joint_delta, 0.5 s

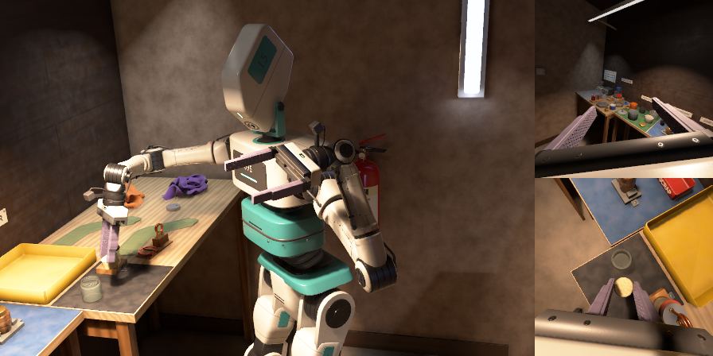R joints 81 40 -75 95 -107 90 46, 556 -195 116, 25 3 -97, 10 -99 0, 43. L joints 13 60 65 143 -100 89 41, 369 397 478, 100 -6 -7, -3 -96 29, 128. Torso joints 388. Base. Camera 954 1556 921, -46 -83 -32, -86 50 -6

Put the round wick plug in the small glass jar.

R519434497376511508434498 L500500500500501500500500
